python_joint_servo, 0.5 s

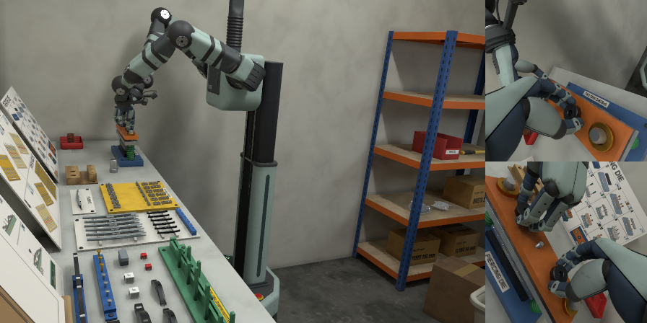R joints 136 11 23 125 15 22 -15, 473 -108 137, 0 0 -100, 95 31 0, 21, tips 13 21 104, 20 55 106, 6 55 105, -8 36 47. L joints 119 8 30 89 -9 -40 -92, 470 -3 138, 0 -1 -100, 32 95 -1, 21, tips 13 -23 104, 20 -55 105, 5 -57 106, -8 -36 47. Torso joints 800. Base. Camera 734 1629 470, -41 -87 -26, -91 40 8
right.servo_j([2.374, 0.184, 0.393, 2.181, 0.255, 0.392, -0.259])
right.gripper.move(0.021)
right.move_thumb(0.013, 0.021, 0.104)
right.move_index(0.020, 0.055, 0.106)
right.move_middle(0.006, 0.055, 0.105)
right.move_ring(-0.008, 0.036, 0.047)
left.servo_j([2.076, 0.135, 0.530, 1.549, -0.164, -0.692, -1.608])
left.gripper.move(0.021)
left.move_thumb(0.013, -0.023, 0.104)
left.move_index(0.020, -0.055, 0.105)
left.move_middle(0.005, -0.057, 0.106)
left.move_ring(-0.008, -0.036, 0.047)
torso.move(0.800)
base.move(0.000, 0.000, 0.000)

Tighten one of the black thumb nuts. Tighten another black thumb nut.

right.servo_j([2.359, -0.109, 0.561, 2.117, 0.757, 0.226, 0.714])
right.gripper.move(0.006)
right.move_thumb(0.013, 0.031, 0.102)
right.move_index(0.019, 0.048, 0.104)
right.move_middle(0.005, 0.051, 0.104)
right.move_ring(-0.008, 0.035, 0.048)
left.servo_j([1.977, -0.051, 0.449, 1.211, -0.323, -1.194, -1.947])
left.gripper.move(0.006)
left.move_thumb(0.012, -0.032, 0.102)
left.move_index(0.019, -0.050, 0.104)
left.move_middle(0.005, -0.050, 0.103)
